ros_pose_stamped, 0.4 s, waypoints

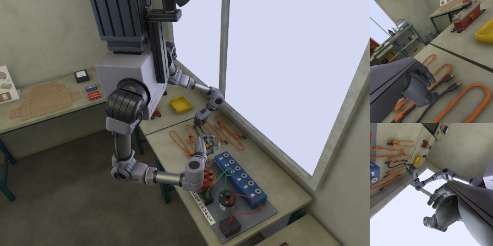R 318 -1 1169, 67 74 -10, -74 67 0, 29, tips 15 24 124, 22 69 125, 5 69 125, -11 40 66, -27 38 59. L 167 454 885, -3 4 -100, 89 46 -1, 22, tips 15 -28 124, 22 -65 125, 5 -65 125, -11 -40 66, -27 -37 59. Base. Camera 416 -835 1983, -21 74 -64, 97 22 -6
right_pose: {position: {x: 0.3183, y: -0.0010, z: 1.1695}, orientation: {x: -0.302, y: 0.678, z: 0.272, w: 0.613}}
right_gripper: {position: 0.0294}
right_thumb: {thumb_x: 0.0146, thumb_y: 0.0245, thumb_z: 0.1243}
right_index: {index_x: 0.0224, index_y: 0.0690, index_z: 0.1253}
right_middle: {middle_x: 0.0050, middle_y: 0.0688, middle_z: 0.1248}
right_ring: {ring_x: -0.0113, ring_y: 0.0402, ring_z: 0.0660}
right_little: {little_x: -0.0270, little_y: 0.0375, little_z: 0.0593}
left_pose: {position: {x: 0.1669, y: 0.4540, z: 0.8849}, orientation: {x: -0.520, y: -0.854, z: -0.008, w: 0.025}}
left_gripper: {position: 0.0224}
left_thumb: {thumb_x: 0.0152, thumb_y: -0.0280, thumb_z: 0.1243}
left_index: {index_x: 0.0221, index_y: -0.0653, index_z: 0.1252}
left_middle: {middle_x: 0.0050, middle_y: -0.0654, middle_z: 0.1253}
left_ring: {ring_x: -0.0113, ring_y: -0.0397, ring_z: 0.0664}
left_little: {little_x: -0.0270, little_y: -0.0373, little_z: 0.0594}
base: {forward: 0.0000, left: 0.0000, turn_left: 0.000}

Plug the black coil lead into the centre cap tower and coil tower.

right_pose: {position: {x: 0.3174, y: -0.0009, z: 1.1695}, orientation: {x: -0.305, y: 0.676, z: 0.275, w: 0.612}}
right_gripper: {position: 0.0290}
right_thumb: {thumb_x: 0.0146, thumb_y: 0.0244, thumb_z: 0.1243}
right_index: {index_x: 0.0221, index_y: 0.0691, index_z: 0.1253}
right_ring: {ring_x: -0.0115, ring_y: 0.0401, ring_z: 0.0657}
right_little: {little_x: -0.0274, little_y: 0.0379, little_z: 0.0586}
left_pose: {position: {x: 0.1647, y: 0.4596, z: 0.8786}, orientation: {x: -0.509, y: -0.858, z: -0.036, w: 0.054}}
left_thumb: {thumb_x: 0.0157, thumb_y: -0.0274, thumb_z: 0.1242}
left_index: {index_x: 0.0223, index_y: -0.0657, index_z: 0.1256}
left_middle: {middle_x: 0.0050, middle_y: -0.0653, middle_z: 0.1253}
left_ring: {ring_x: -0.0116, ring_y: -0.0397, ring_z: 0.0665}
left_little: {little_x: -0.0272, little_y: -0.0371, little_z: 0.0591}
base: {forward: 0.0000, left: -0.0001, turn_left: 0.000}
